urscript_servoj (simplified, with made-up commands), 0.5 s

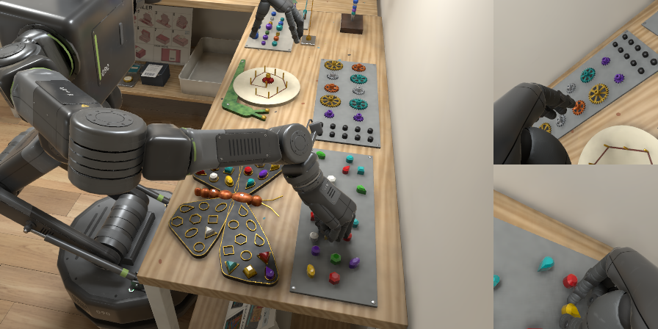R joints 109 39 -118 86 -119 56 -101, 644 -253 803, 0 0 -100, 95 -30 0, 4, tips 15 32 125, 16 58 126, 6 44 74, -10 40 65, -22 39 59. L joints 84 60 -53 130 66 -98 60, 449 231 961, 0 0 -100, -100 0 0, 96, tips 15 12 123, 21 -106 124, 4 -106 125, -13 -107 122, -28 -104 102. Torso joints 192. Base. Camera 583 -776 1467, -15 71 -69, 98 20 0
right: servoj([1.8977, 0.6801, -2.0613, 1.4965, -2.0838, 0.9720, -1.7580])
right: rq_move(245)
right: set_thumb([0.015, 0.032, 0.125])
right: set_index([0.016, 0.058, 0.126])
right: set_middle([0.006, 0.044, 0.074])
right: set_ring([-0.010, 0.040, 0.065])
right: set_little([-0.022, 0.039, 0.059])
left: servoj([1.4743, 1.0415, -0.9224, 2.2632, 1.1538, -1.7021, 1.0524])
left: rq_move(0)
left: set_thumb([0.015, 0.012, 0.123])
left: set_index([0.021, -0.106, 0.124])
left: set_middle([0.004, -0.106, 0.125])
left: set_ring([-0.013, -0.107, 0.122])
left: set_little([-0.028, -0.104, 0.102])
set_torso([0.192])
set_base([0.000, 0.000, 0.0000])

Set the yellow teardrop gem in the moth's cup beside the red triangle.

right: servoj([1.9495, 0.6468, -2.0419, 1.5465, -2.0553, 1.2577, -1.4454])
right: rq_move(255)
right: set_thumb([0.016, 0.041, 0.123])
right: set_index([0.017, 0.052, 0.124])
right: set_middle([0.006, 0.044, 0.068])
right: set_ring([-0.010, 0.041, 0.061])
right: set_little([-0.021, 0.040, 0.054])
set_base([0.000, 0.000, 0.0004])
